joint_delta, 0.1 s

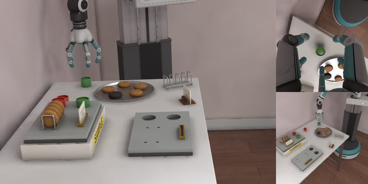R joints 52 48 97 0 35 -96, 398 -434 106, -1 0 -100, 71 70 0, 108, tips 0 -66 147, 57 -18 147, 35 48 147, -35 48 147, -57 -18 147. Torso joints 856. Base. Camera 2373 -737 617, -91 25 -32, 28 96 -6

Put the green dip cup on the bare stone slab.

R481545448509506587488t500508500i496501500m497496500r503497500l504501500
